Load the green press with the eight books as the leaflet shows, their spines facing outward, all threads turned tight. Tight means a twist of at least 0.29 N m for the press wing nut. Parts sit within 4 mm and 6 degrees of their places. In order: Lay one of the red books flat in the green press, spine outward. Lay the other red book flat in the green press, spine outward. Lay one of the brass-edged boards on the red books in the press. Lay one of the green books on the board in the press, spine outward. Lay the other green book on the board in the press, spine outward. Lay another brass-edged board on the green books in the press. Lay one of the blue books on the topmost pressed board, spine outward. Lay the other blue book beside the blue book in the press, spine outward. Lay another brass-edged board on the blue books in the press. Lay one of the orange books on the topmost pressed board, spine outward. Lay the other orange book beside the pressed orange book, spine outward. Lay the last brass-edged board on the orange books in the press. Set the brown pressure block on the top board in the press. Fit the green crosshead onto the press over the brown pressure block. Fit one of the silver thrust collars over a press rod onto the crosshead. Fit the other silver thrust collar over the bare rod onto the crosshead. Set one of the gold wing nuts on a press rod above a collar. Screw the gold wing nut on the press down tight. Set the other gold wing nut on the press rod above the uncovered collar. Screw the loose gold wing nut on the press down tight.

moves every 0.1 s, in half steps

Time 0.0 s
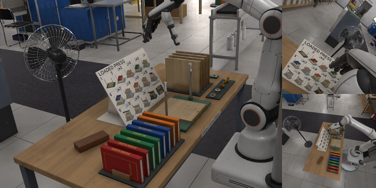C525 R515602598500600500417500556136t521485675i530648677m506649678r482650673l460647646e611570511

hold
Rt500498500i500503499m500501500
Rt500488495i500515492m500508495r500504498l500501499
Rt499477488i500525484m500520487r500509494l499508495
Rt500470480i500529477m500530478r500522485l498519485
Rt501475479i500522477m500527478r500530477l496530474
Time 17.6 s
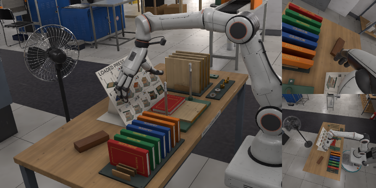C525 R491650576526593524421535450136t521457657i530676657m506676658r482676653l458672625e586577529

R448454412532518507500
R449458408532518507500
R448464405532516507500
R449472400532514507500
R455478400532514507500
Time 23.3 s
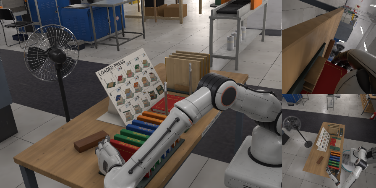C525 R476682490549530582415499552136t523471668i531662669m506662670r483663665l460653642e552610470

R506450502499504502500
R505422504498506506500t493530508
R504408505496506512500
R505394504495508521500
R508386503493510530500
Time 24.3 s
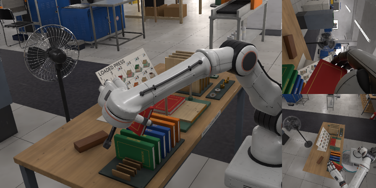C525 R479633493540560569428474564136t522470667i531661669m506662670r483662665l460653642e569588482

R546406542489514532500
R560428560489514529500
R572452571487514528500
R579476581487516528500
R580494584487516528500t498531508i498477507m501489502
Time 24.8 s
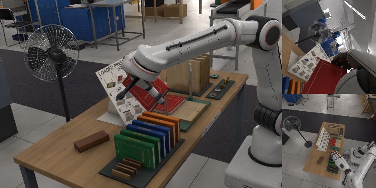C525 R495618508528578556447464577136t521470667i531661669m506662670r483662665l460653642e591574497

R577508584488518526500
R576514586488518526500
R574520585487520525500
R573524586487520525500
R573528586488522523500
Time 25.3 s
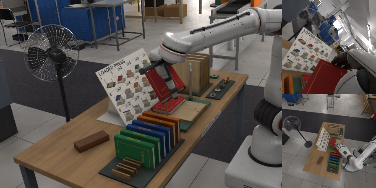C525 R516624533514591539472465590136t521470667i531661669m506662670r483662665l460653642e617570511

R570530587489524522500
R567532584489524522500
R566534586491524523500
R566538586491526523500
R564540585492528521500t499531508
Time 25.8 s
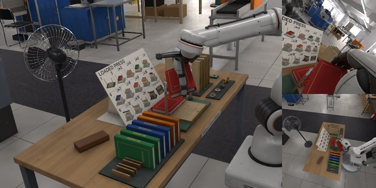C525 R533634555501597526501474597136t521470667i531661669m506662670r483663665l460653642e639573512

R561544585492528521500
R557548582495528521500
R554554582496530519500
R548560580496530519500
R542568578496532519500
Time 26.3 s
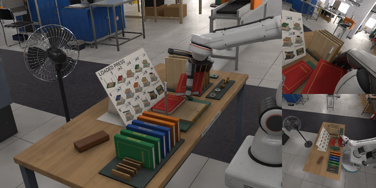C525 R547649577487597519531486594136t521471667i530661669m506662670r483663665l460653642e647576501

R537576572497532520500
R523586559499532519500
R512594548500530517500t500530507i498476507m500489502
R497598535500520513500
R489592519502510507500
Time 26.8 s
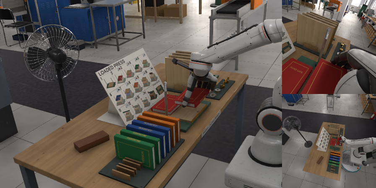C525 R550673590476595519553496584136t522471668i530662669m505662670r482663665l460653642e634572499

R490574507
R493554500
R497526498t498529508i499474508
hold
R500498500
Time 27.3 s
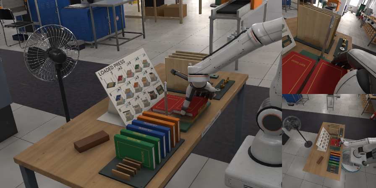C525 R548683591476595521554495584136t522471667i530661669m505662670r482663665l460653642e626570504

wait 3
R500500500
R498500499
hold
hold
Rt497530507m502489502
hold
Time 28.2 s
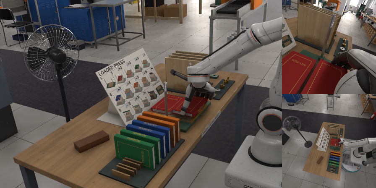C525 R548683591477595521554495584136t521471667i530661669m506662670r483663665l460653642e626570505

R502504501498500499500
R503514502
R504520505
R502520504
R502512501
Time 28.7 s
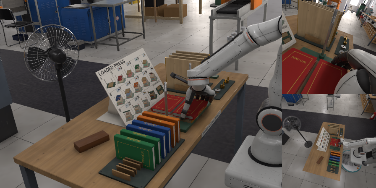C525 R548688591477595520554495584136t521471667i530662669m506662670r483663665l460653642e623570506

R503504500498500499500
hold
R500500500500500500500
hold
Rt499528508i499473508r500496501
Rt501516506i499487504m500494501r500498501
Rt500501500i499500500m500501500r500500501
Rt500500499i500501499m500501499r500501499l500501499
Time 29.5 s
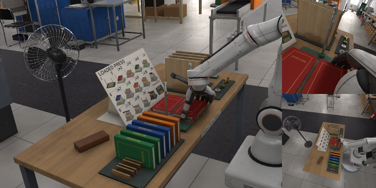C525 R548688591477595519554496584136t522470667i530662669m506662670r483663665l460653642e622570506

R502500501t501499499i500502499m500502499r500502498l500502498
Rt500498499i500501499m500502498r500502497l500503498
Rt498498498i500502498m500502497r500503497l500504498
Rt497492496i500509492m500508493r500508494l500510492
Rt497488489i500511489m500511490r500509492l499515486
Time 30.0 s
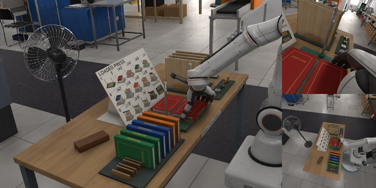C525 R548688591477595519554496584136t521465664i530667665m506667665r482668660l460658638e622570506

Rt500492492i500509492m500509493r500508493
Rt501495495l498508492
hold
Rt501501499
Ri500499500
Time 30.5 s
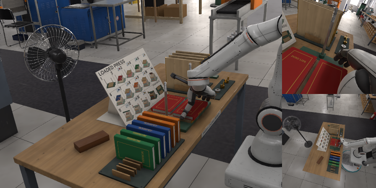C525 R548688591477595519554496584136t521458657i530676657m506676658r482676653l458672625e622570506

hold
hold
R502482494t501503505i500494505m500494505r500494505l502494506
R502460491t501511509i500489510m500488510r500489510l502489511
R504438501501502498500t500511509i500489510m500488511r500488510l502488511
R508422516502504497500t500509505i500488509m500488509r500488509l500489509
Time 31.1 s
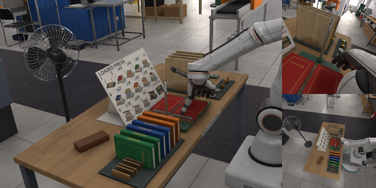C525 R549678591478595521555495583136t521468666i530664667m506664669r482665663l460660636e627571503

R510410530505506496500t500504502i500487508m500487508r500487508l500488509
R513404540506508495500t500502501i500488508m500487508r500488508l500489508
R514404545506506492500t500502501i500489506m500488505r500488505l500490507
R512404548507506490500t500504502i500488504m500488502r500488503l500490506
R510406550508504486500t500508505i500487502m500488500r500488501l500491505
